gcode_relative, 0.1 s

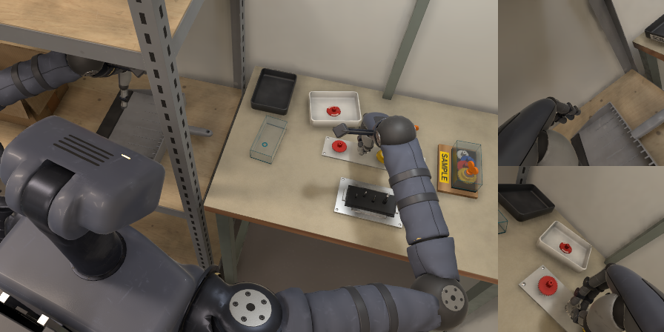R 612 -271 56, 0 0 -100, 93 36 0, 0, tips 15 39 124, 24 55 125, 6 54 125, -10 40 63, -21 40 56. L 498 300 99, 0 0 -100, -98 -18 0, 96, tips 15 12 123, 21 -106 124, 4 -106 125, -13 -107 122, -28 -104 102. Camera -77 -306 982, 47 24 -85, 44 -90 0

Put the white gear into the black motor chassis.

T1 G91 G1 X-21.1 Y-4.9 Z2.7 A0.0 B0.0 C0.0 S0.5
T2 G91 G1 X0.0 Y-0.1 Z0.0
